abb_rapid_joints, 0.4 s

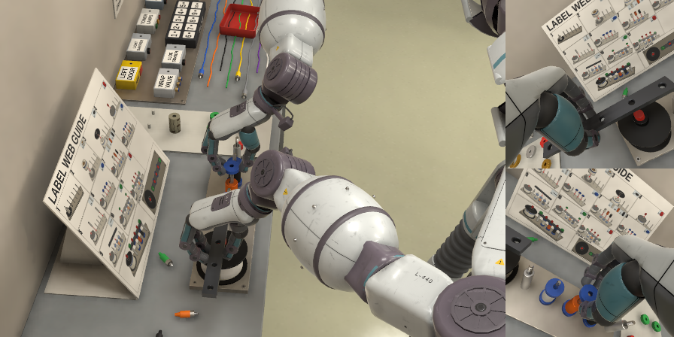R joints 93 34 -104 124 37 -82 99, 565 5 982, 0 0 -100, 100 -1 0, 26, tips 20 33 153, 35 78 155, 9 81 154. L joints 85 73 -91 129 42 -62 69, 565 284 1014, 0 -2 -100, -100 1 0, 20, tips 21 -37 153, 29 -77 155, 6 -78 154. Torso joints 552. Base. Camera 438 1240 2088, 5 -74 -67, -100 -8 2
T_ROB_R: MoveAbsJ [93.1,33.7,-103.7,123.5,37.4,-82.4,98.8], vmax, fine, tool0;
T_ROB_R: g_MoveTo 26.2;
T_ROB_R: Set_thumb [20.3,32.9,153.0];
T_ROB_R: Set_index [34.6,78.5,155.1];
T_ROB_R: Set_middle [8.7,80.6,154.0];
T_ROB_L: MoveAbsJ [85.1,73.0,-91.2,129.4,41.7,-61.9,69.0], vmax, fine, tool0;
T_ROB_L: g_MoveTo 20.4;
T_ROB_L: Set_thumb [21.3,-36.9,152.9];
T_ROB_L: Set_index [29.4,-77.5,154.6];
T_ROB_L: Set_middle [6.0,-78.0,154.3];
Set_torso [551.6];
Set_base [0.0,0.0,0.0];

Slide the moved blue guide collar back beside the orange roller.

T_ROB_R: MoveAbsJ [92.4,33.7,-104.0,123.2,36.4,-82.1,99.0], vmax, fine, tool0;
T_ROB_R: g_MoveTo 11.6;
T_ROB_R: Set_thumb [24.1,55.9,147.0];
T_ROB_R: Set_index [32.0,65.9,151.3];
T_ROB_R: Set_middle [8.1,71.0,150.4];
T_ROB_L: MoveAbsJ [85.2,73.1,-91.2,129.4,41.8,-61.9,69.0], vmax, fine, tool0;
T_ROB_L: g_MoveTo 5.4;
T_ROB_L: Set_thumb [23.5,-57.4,146.3];
T_ROB_L: Set_index [29.0,-63.5,150.2];
T_ROB_L: Set_middle [6.3,-70.7,151.7];
Set_base [0.1,0.1,0.0];
